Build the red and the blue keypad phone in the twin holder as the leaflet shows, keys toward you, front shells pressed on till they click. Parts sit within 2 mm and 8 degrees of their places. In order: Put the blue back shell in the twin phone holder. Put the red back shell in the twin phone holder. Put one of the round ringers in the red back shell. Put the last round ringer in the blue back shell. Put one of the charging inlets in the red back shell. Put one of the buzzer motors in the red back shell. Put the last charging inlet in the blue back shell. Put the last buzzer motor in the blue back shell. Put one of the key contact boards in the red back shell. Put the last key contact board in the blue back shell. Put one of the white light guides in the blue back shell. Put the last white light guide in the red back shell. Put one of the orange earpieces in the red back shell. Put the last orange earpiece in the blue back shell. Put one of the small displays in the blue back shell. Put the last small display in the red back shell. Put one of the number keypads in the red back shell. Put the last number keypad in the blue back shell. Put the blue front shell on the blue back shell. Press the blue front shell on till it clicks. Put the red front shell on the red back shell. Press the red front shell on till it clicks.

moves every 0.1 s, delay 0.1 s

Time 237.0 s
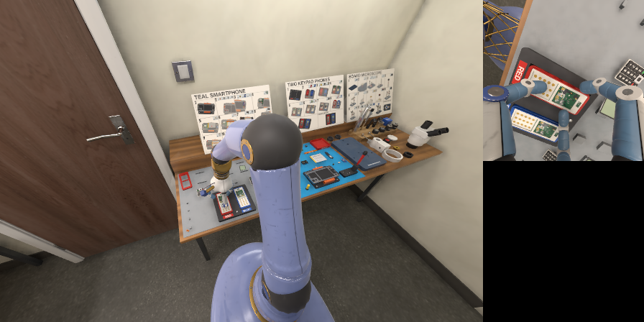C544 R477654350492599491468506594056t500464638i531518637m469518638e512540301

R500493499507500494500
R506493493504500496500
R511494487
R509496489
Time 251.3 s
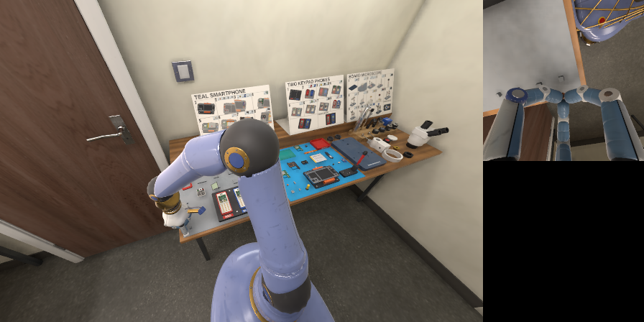C544 R443656319500600500456500410005t500489632i509505632m491505632e503542301

R502491502500503500500
R505483505500508500500
R510484511500519500500
R514491518500530500500
R517496522500536500500
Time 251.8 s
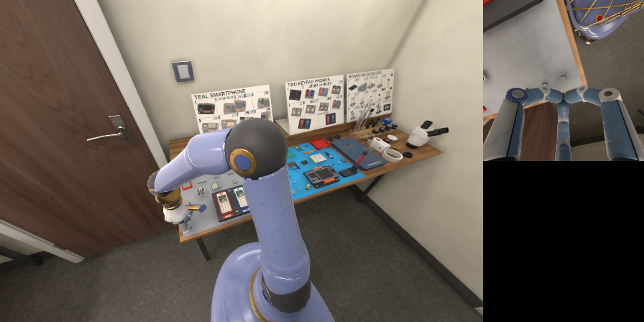C544 R445651322500600500444500417005t500489632i509505632m491505632e506540298

R519498523500538500500
R519499523500538500500
R519499523500538499500
R519500523501538499500
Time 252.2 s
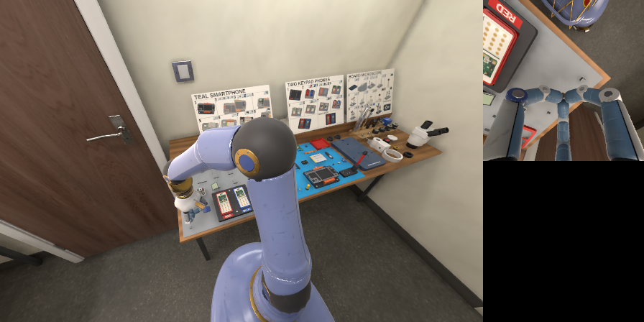C544 R452650331499600500409499458005t500489632i509505632m491505632e509539297

R518500522501538500500
R518500522501538500500
R519499523500538500500t500502499m504499497
R519500523500538500500
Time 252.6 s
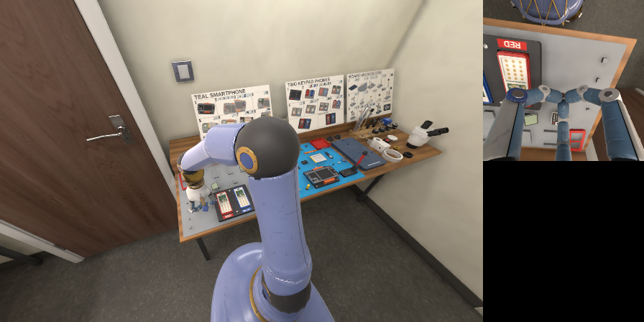C544 R460650341500600500401500513005t500489632i509505632m491505632e510539298

R518501522501538500500
R518502522501538499500
R518504522500537499500
R517507521500535500500
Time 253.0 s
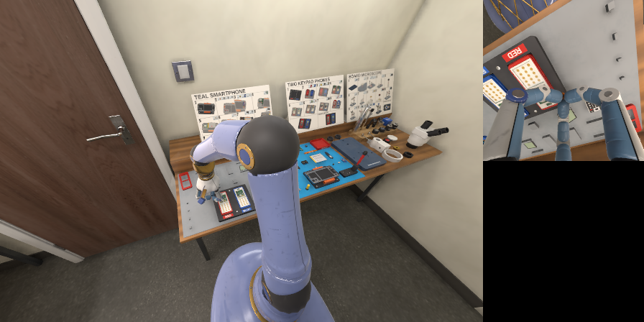C544 R467650349500600500419500559005t500489632i509505632m491505632e510539300

R516509519501531500500
R513509514501524500500
R508507509501516500500
R504504504501509500500
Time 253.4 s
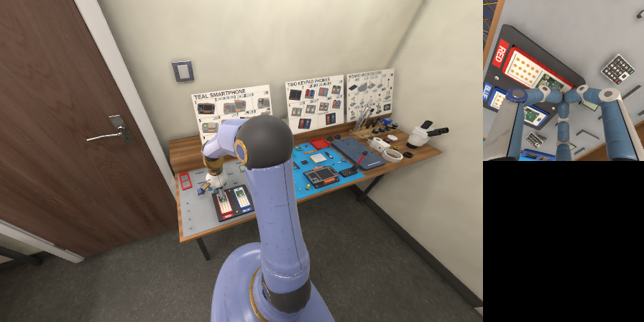C544 R474653358500600500459500591005t500489632i509505632m491505632e509541304

hold
R500499500
hold
R500500500
